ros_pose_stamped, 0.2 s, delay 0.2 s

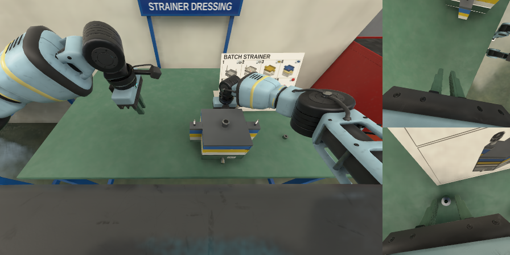R 632 -167 20, 8 0 -100, 1 -100 0, 41. L 465 174 245, 15 -1 -99, -99 -1 -15, 16. Base. Head 0 54. Camera 152 0 568, 58 0 -81, 0 -100 0
right_pose: {position: {x: 0.6319, y: -0.1674, z: 0.0199}, orientation: {x: 0.999, y: 0.005, z: 0.040, w: 0.000}}
right_gripper: {position: 0.0415}
left_pose: {position: {x: 0.4654, y: 0.1740, z: 0.2451}, orientation: {x: -0.708, y: 0.702, z: -0.057, w: 0.051}}
left_gripper: {position: 0.0161}
base: {forward: 0.0000, left: 0.0000, turn_left: 0.000}
head: {pan: -0.001, tilt: 0.950}

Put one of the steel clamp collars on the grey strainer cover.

right_pose: {position: {x: 0.6319, y: -0.1674, z: 0.0161}, orientation: {x: 0.999, y: 0.005, z: 0.041, w: 0.000}}
right_gripper: {position: 0.0409}
head: {pan: -0.003, tilt: 0.950}
